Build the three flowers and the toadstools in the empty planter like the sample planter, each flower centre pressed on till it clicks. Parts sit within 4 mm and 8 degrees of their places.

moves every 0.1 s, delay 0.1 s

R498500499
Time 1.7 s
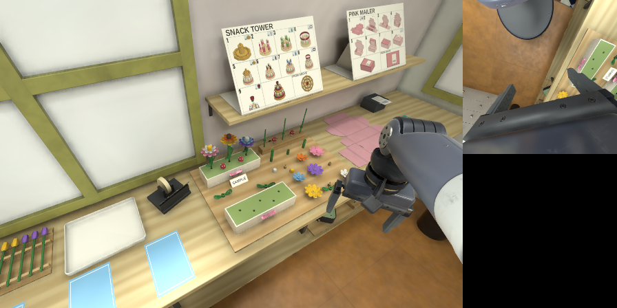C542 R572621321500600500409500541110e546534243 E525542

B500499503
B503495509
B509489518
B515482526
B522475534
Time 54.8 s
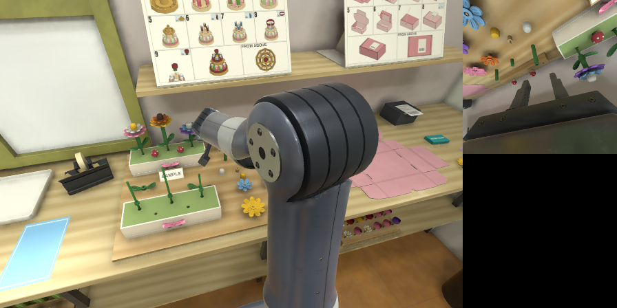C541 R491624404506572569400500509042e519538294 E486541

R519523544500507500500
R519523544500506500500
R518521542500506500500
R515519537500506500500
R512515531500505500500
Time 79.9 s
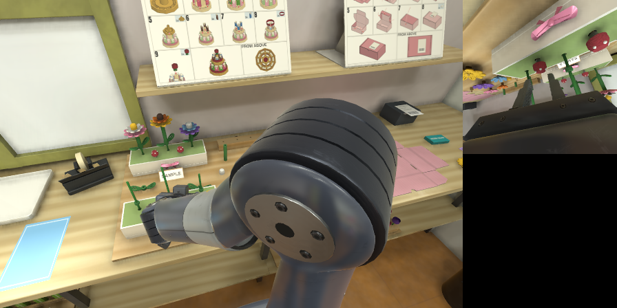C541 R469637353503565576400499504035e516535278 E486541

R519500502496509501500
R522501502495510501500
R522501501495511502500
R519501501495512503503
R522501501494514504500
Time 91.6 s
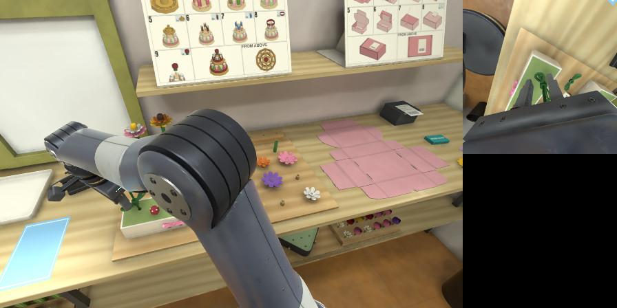C541 R427631340506599511414499551031e493545291 E486541

R502466506498502501500
R504471516496506503500
R506473523493510505500
R508479529492512506500
R508485531492513506500
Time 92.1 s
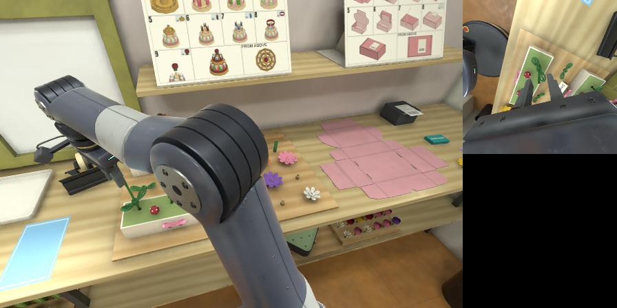C541 R427610345502600504418499558031e496545294 E486541

R505495526494511506500
R502504519495509506507
R500514516495510507500
R499523517495512508500
R497532519495513509500
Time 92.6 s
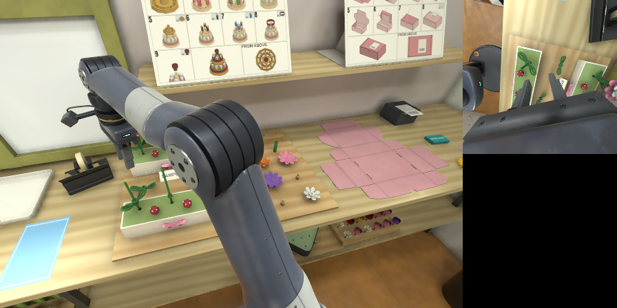C541 R429610358490599493432499574038e496548303 E486541

R496538520495513510500
R496543521495514510500
R496542521495514510500
R496542521495514511500
R496541521495513511500
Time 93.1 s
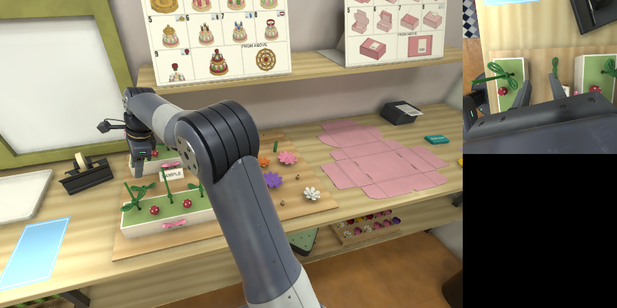C542 R426631369471595488454497589038e496553312 E486541

R497535519496511509500
R498529516496510507500
R499520511497508505500
R499513507499505504500
R500508504500503502500
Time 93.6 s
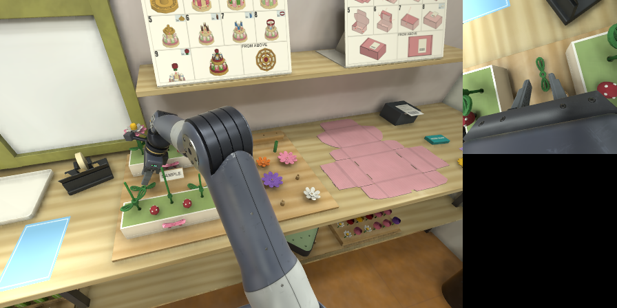C542 R424649379454588488473500596038e495561322 E486541

R501505502499502501500
R501502501
R501500500500500501500
hold
hold
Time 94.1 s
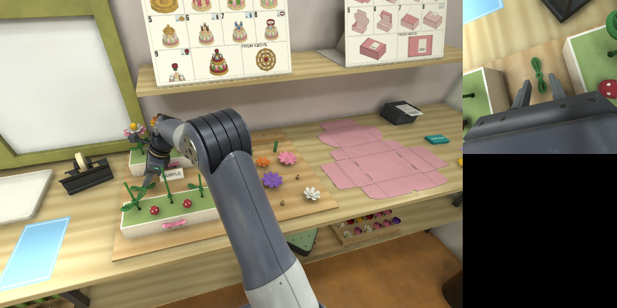C542 R424652380452587488476500597038e495562324 E486541

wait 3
R500499499
hold
R501499499
hold
hold
R499502498498500501497
R497506497496500503500
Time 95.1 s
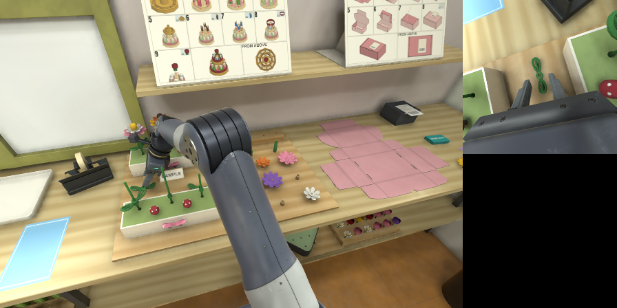C542 R424652380452587488476500597038e495562324 E486541

R495511497495501503500
R493514497495501503500
R492515496
R492512497
R496506498
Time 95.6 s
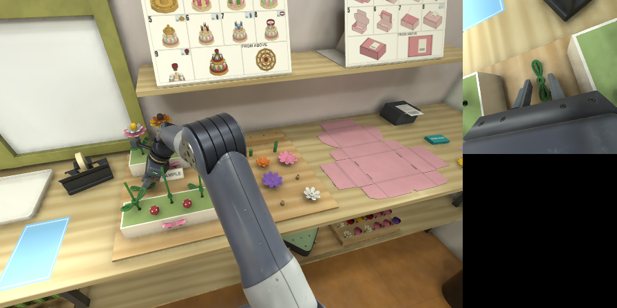C542 R421658379448584482477506597035e492567327 E486541

R499501499
hold
R501499499500500500477
hold
hold
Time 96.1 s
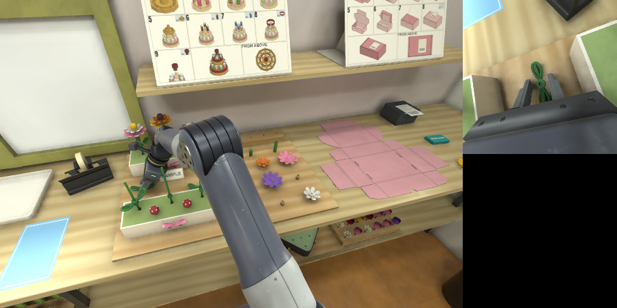C542 R419660378448584482477506597030e491568328 E486541

hold
hold
hold
R501499499500500500493
R501499499500500500504
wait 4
R501490500
R501480499
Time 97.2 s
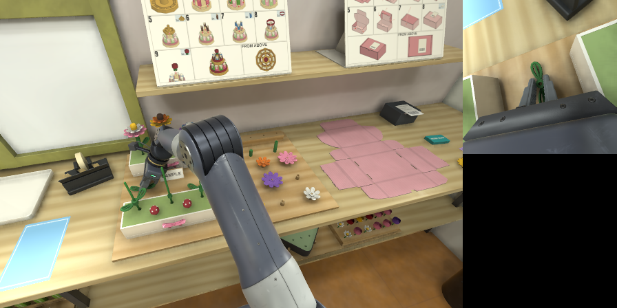C542 R419660378448584482477507597017e491568328 E486541

R502470498
R503467495500499500500
R504470491500496500500
R506477486501492500500
R509477480501487500500
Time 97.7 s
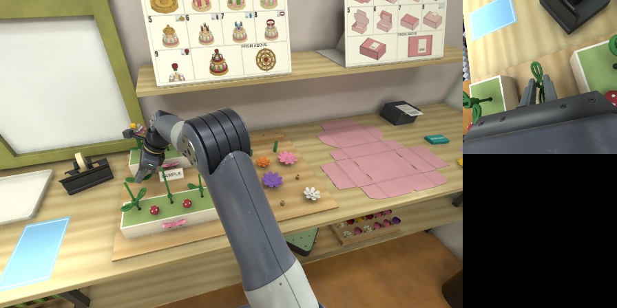C542 R420645376449584480473506596017e494562323 E486541

R512473474501484499500
R513472475502484499500
R513472481502486500500
R513474487501487500500
R514475491501487500500
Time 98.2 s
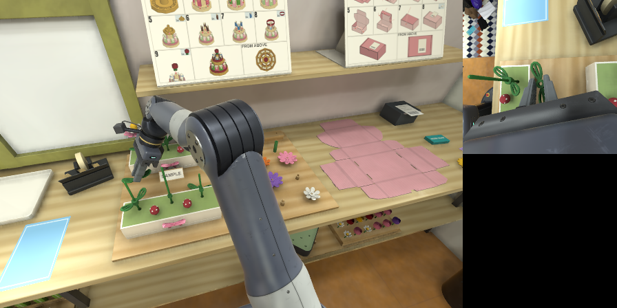C542 R426631365456585471449503586017e498555316 E486541

R516471493501485500500
R519465495502483500500
R520462496502482500500
R520463496502483500500
R518467497501485499500
